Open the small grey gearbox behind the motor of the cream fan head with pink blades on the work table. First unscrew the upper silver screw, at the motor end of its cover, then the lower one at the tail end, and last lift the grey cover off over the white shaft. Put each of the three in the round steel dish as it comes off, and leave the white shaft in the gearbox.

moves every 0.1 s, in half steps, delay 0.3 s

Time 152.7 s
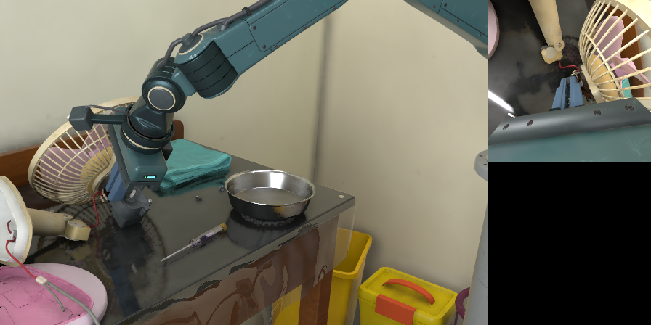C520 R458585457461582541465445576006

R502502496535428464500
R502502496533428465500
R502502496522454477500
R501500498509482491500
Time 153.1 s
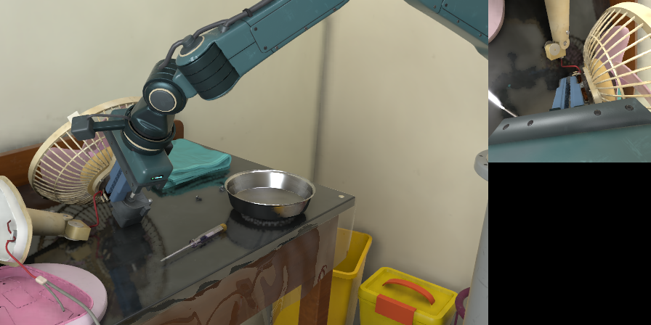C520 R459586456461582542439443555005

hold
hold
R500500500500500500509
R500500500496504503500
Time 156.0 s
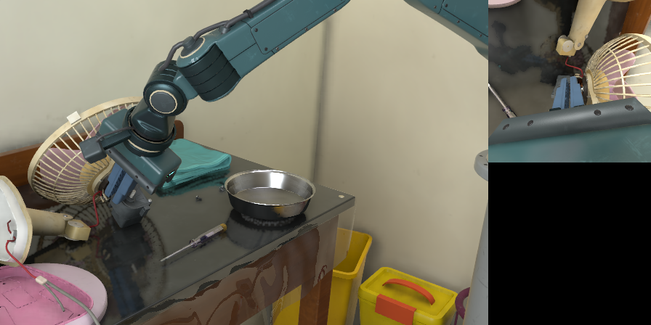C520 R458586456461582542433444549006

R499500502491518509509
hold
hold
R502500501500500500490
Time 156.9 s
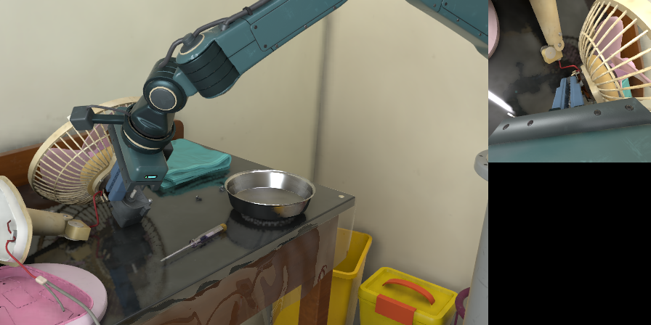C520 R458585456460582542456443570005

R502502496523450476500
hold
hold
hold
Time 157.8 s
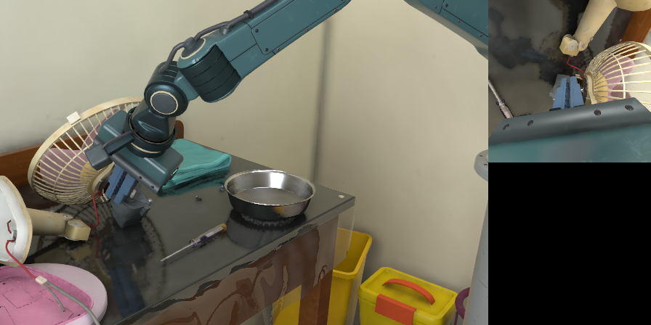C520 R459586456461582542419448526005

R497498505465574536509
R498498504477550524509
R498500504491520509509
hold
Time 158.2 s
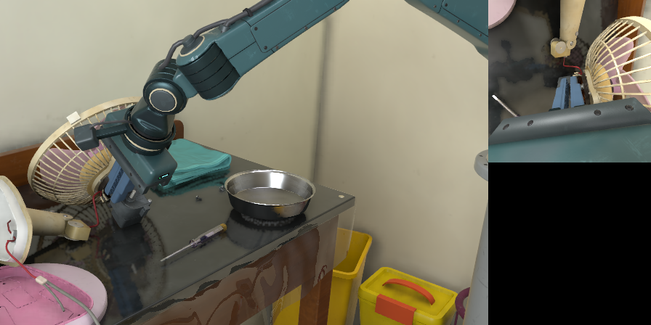C520 R458585456461582541450443566006

R501500503
hold
R500500500502500501490
R500500500
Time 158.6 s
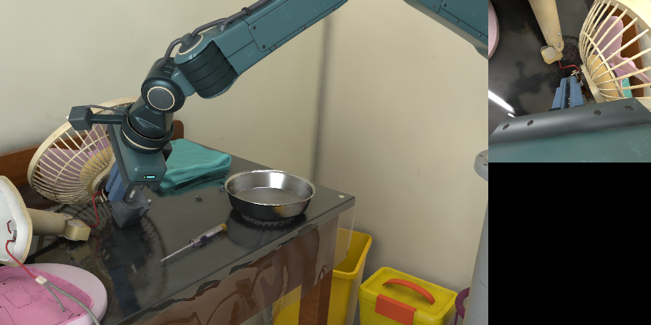C520 R458585457461582541465445576006

R500500500504492497500
R501502498515466483500
R502502496528440469500
R503504495535428464500
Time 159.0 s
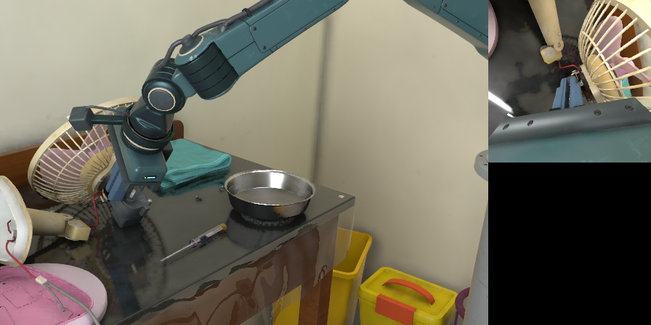C520 R458585457460582542463444575005

R503502495532432466500
R502502496519456478500
hold
R500500500501498498500
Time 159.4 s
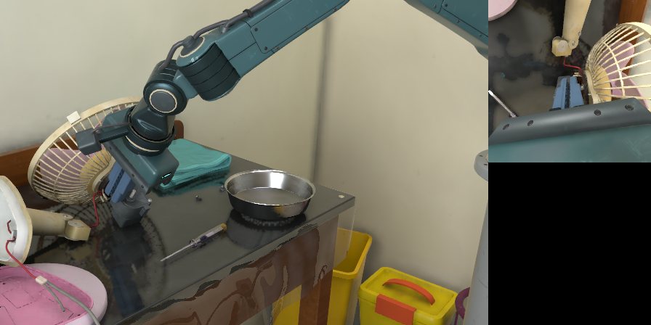C520 R459586456460582542425445536005

hold
hold
R500500500500500500509
R500500500498504504500
R497500501486530515500
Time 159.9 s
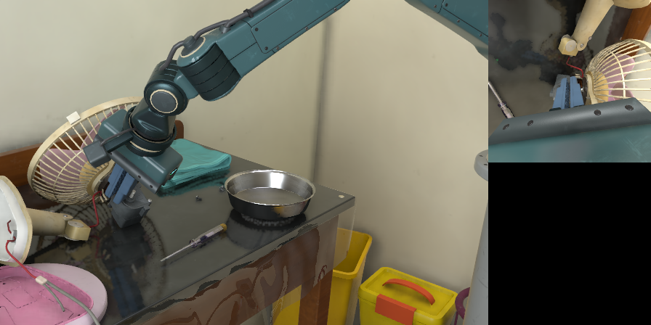C520 R459586456461582541420447529005

R496498503473558529500
R496498503465572536509
R496498505467568535509
R498498504478546523509
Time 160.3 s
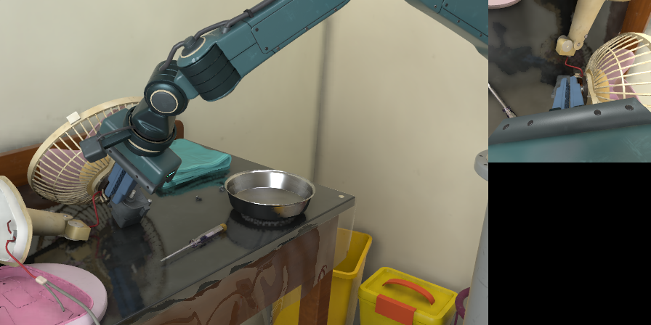C520 R458586456461582542434443550006

R499500502491518509509
hold
hold
R500500500500500500490
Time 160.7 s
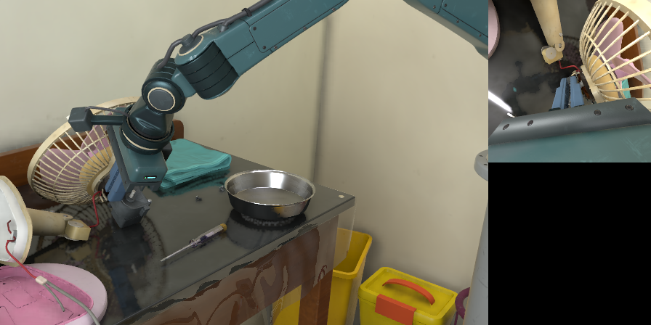C520 R458585456460582541465445576006

R500500500504496497500
R503502499517468484500
R504502497529438467500
R504504497537424460500
R504504497536426462500
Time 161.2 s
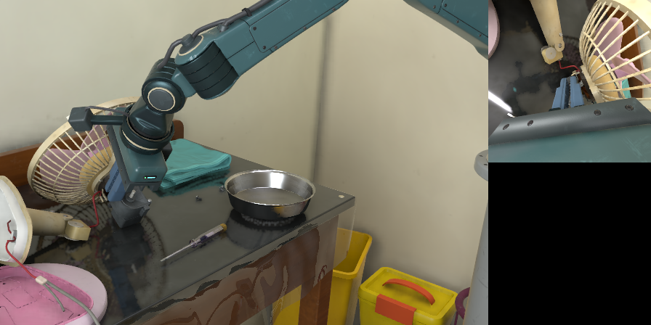C520 R458585456460582542450443565005

R502502496523452476500
hold
R499500497501496498500
hold
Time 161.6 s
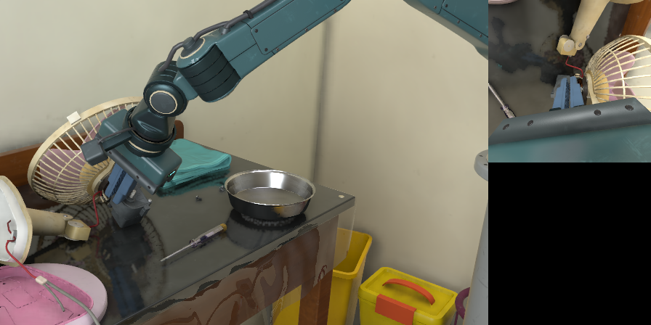C520 R459586456461582542419448527005

R500500500
R500500500
R500500500500500500509
hold
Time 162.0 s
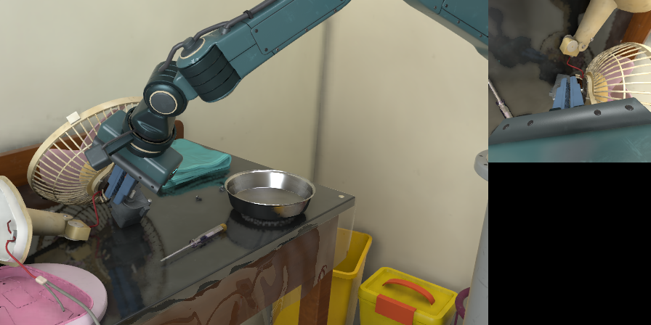C520 R459586456461582542418448525005

R500500500496506503500
R499498502483532516509
R496498503469562532509
R496496505463578540509
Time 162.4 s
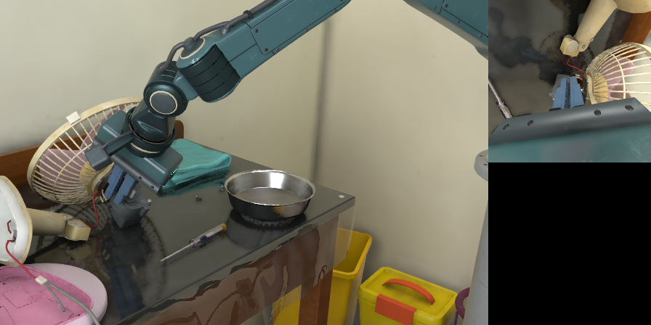C520 R459586456461582542419448526006

R497498505466574537509
R498498504477548524500
R499498502491518509509
hold
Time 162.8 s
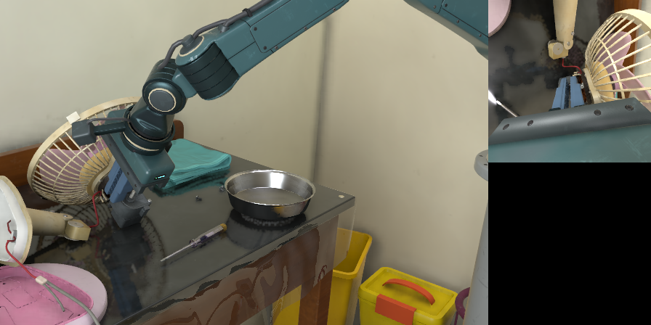C520 R458585456461582541456444570006

R499500502
R499500502500500500490
hold
R500500500504496497500
R503502499516470485500
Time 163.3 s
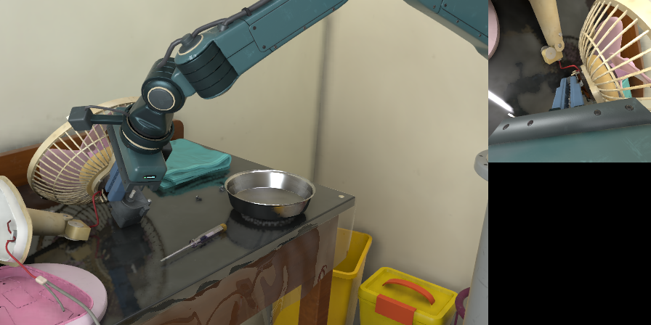C520 R458585456461582541465445576006

R504502497527442471500
R504504495536426462500
R504502495535428464500
R502502496522454477500
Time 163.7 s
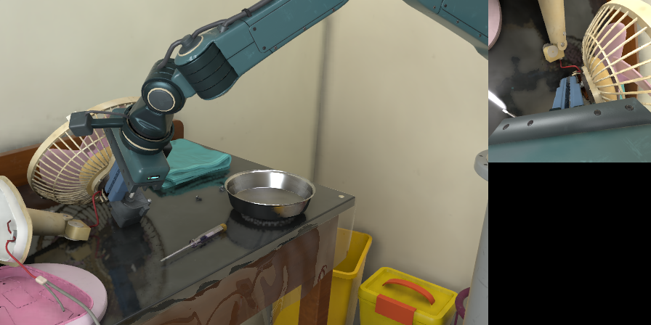C520 R458586456461582541444443560005

R501500498507482490500
hold
hold
R499500497500500500509
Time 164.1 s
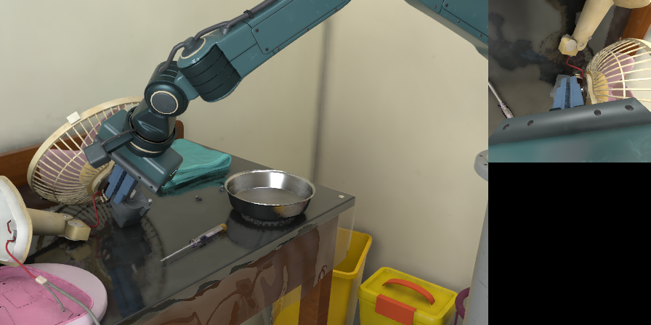C520 R459586456461582542420447528005

R498500499498504504500
R497498501486530515500
R498498504473558529500
R497496505465574536509
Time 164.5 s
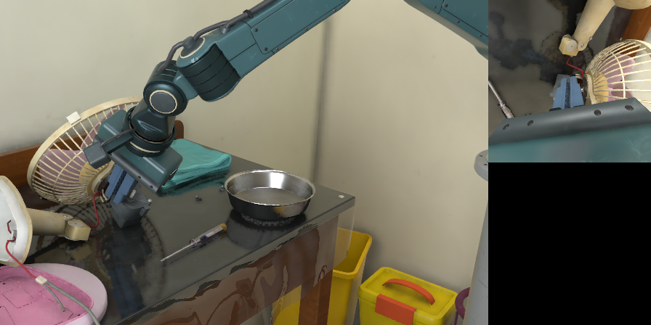C520 R459586456461582542420447529005

R497498505465570536509
R498498504478544523509
R499500502493518510509
hold
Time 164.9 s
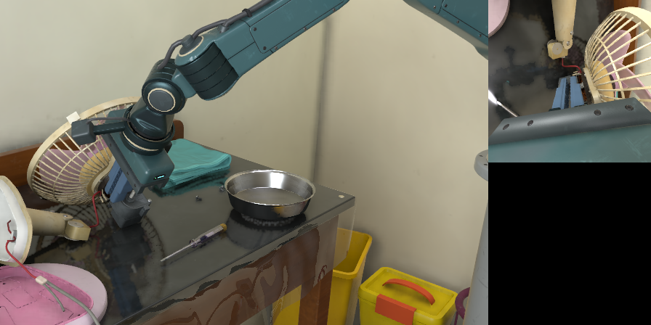C520 R458585456461582541456444571006

hold
R502500501500500500490
R502500501502496496500
R501500498514470485500
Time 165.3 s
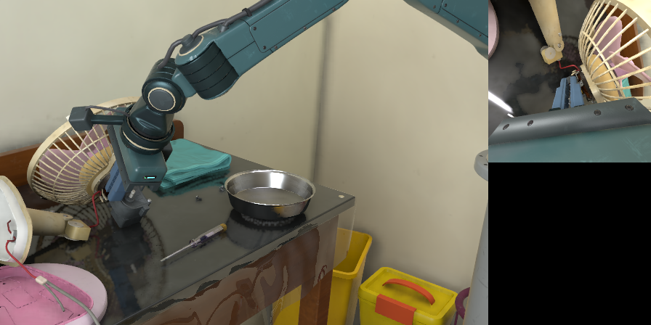C520 R458585457460582542465445575006

R502502496527444471500
R502502496534430466500
R502502496532432466500
R502502496520454476500
hold
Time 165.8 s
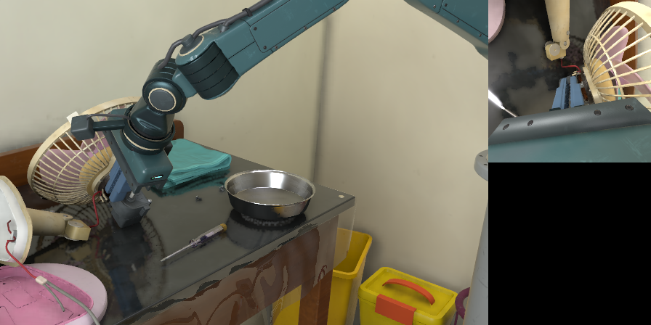C520 R458586456461582542440443556005

hold
hold
R500500500500500500509
R500500500498504504500
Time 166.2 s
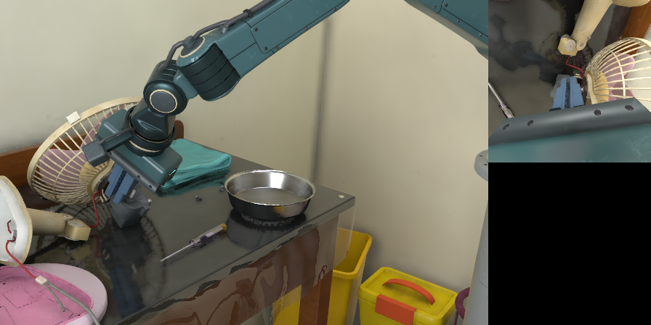C520 R459586456461582541421447530005

R499498502486528515500
R496498503474556527500
R496498505466572534509
R496498505467568535509
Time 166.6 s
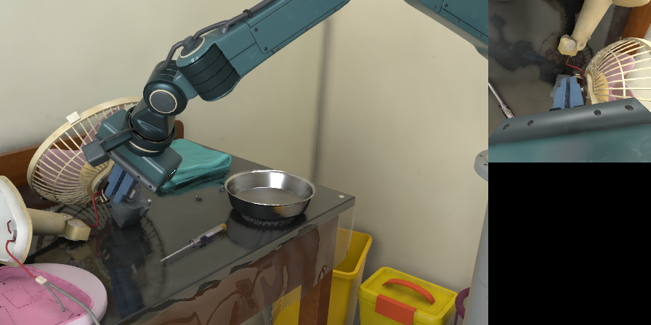C520 R459586456460582541426445538005

R498498504480542524509
hold
R499500502499504502500
hold
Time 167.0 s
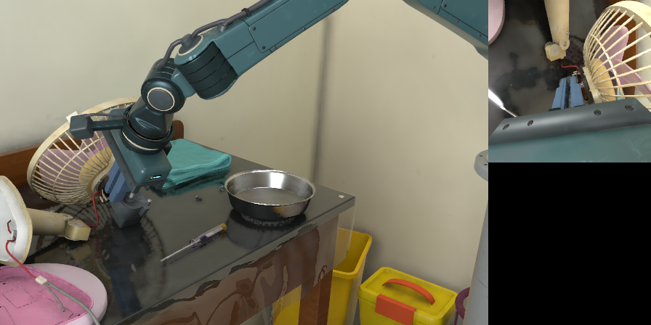C520 R458585456460582541463445575006

hold
R502500501501500498490
R502500501504494497500
R501502498514470485500
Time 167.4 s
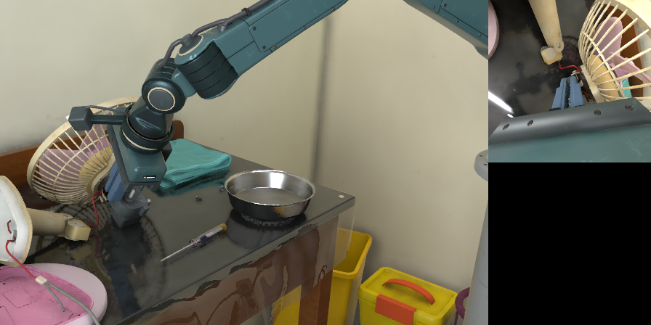C520 R458585457460582541465445576006

R502502496528442469500
R503504495536426462500
R504504495535426464500
R504502497522452477500
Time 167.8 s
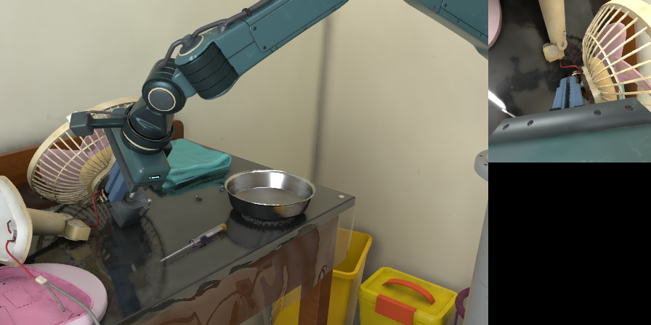C520 R458586456461582542444443560005

R501502498507482490500
hold
hold
R500500500500500500509
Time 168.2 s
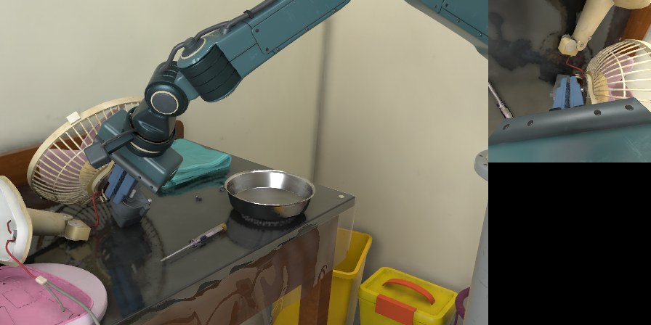C520 R459586456460582542419447527005

R498500499498504504500
R498498499486530515500
R497498501472558531500
R496496503464574538509
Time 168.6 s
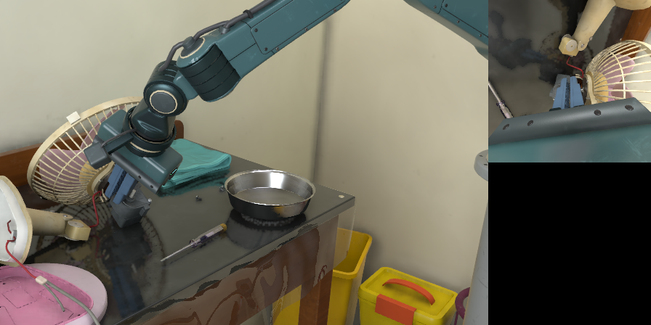C520 R459586456461582542420447528005

R497496505465572536509
R498498504478546523509
R499498502491518509500
hold
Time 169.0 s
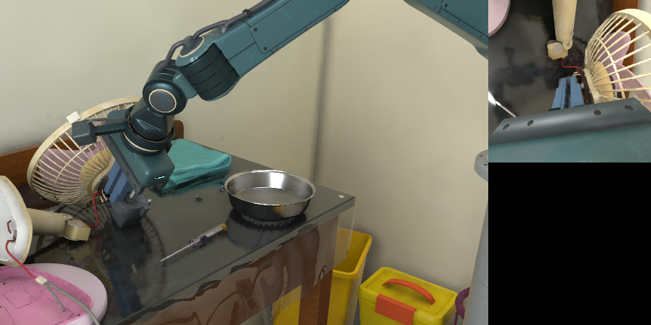C520 R458585456460582541456443570006

hold
R499500502500500500490
R499500502504496497500
R503502499517468484500
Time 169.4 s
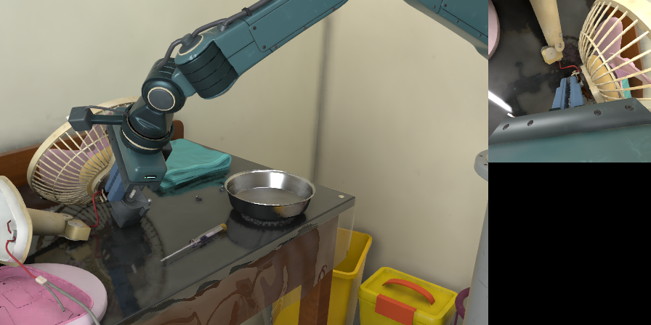C520 R458585456460582541464445575006

R504502495531438468500
R505504494537420460500
R504504495537424460500
R502502496524450474500
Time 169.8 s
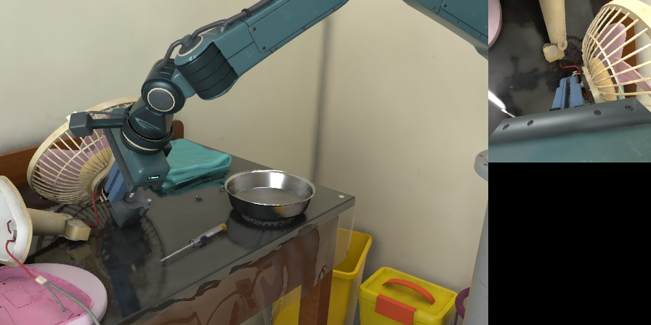C520 R458586456461582542437443553005

hold
R501500498501496498500
hold
hold
